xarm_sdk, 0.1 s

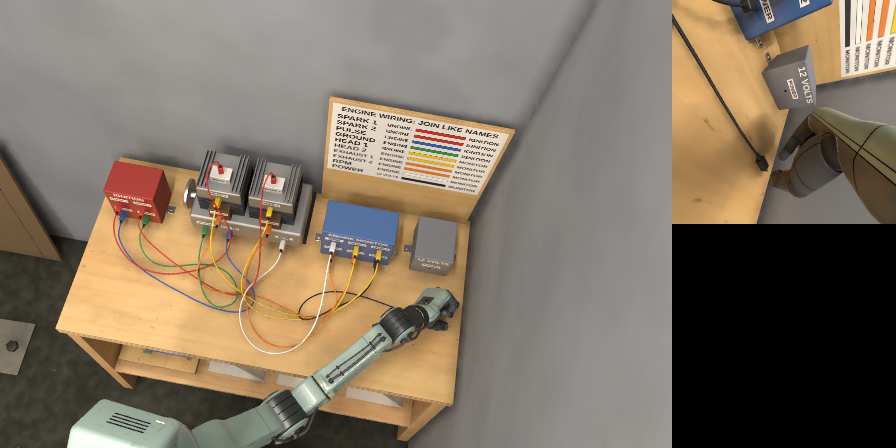R 681 -460 48, 1 -62 -79, 100 -2 3, 9, tips 19 36 149, 21 76 150, 8 52 89, -13 48 80. Base. Camera 36 -247 1746, 43 8 -90, 30 -95 6
arm.set_servo_cartesian([681.4, -460.0, 48.4, 177.9, 38.2, 87.3])
arm.set_gripper_position(64)
arm.move_thumb(19.2, 36.4, 149.0)
arm.move_index(21.0, 75.9, 150.5)
arm.move_middle(7.9, 52.4, 89.4)
arm.move_ring(-13.3, 48.2, 79.7)
base.move(0.0, 0.0, 0.0)

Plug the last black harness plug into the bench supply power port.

arm.set_servo_cartesian([681.6, -458.7, 41.3, 177.9, 38.2, 87.8])
arm.set_gripper_position(62)
arm.move_thumb(19.1, 36.6, 149.0)
arm.move_index(20.9, 75.8, 150.5)
arm.move_middle(7.7, 52.3, 90.0)
arm.move_ring(-13.3, 48.2, 79.8)
base.move(0.1, 0.0, 0.0)
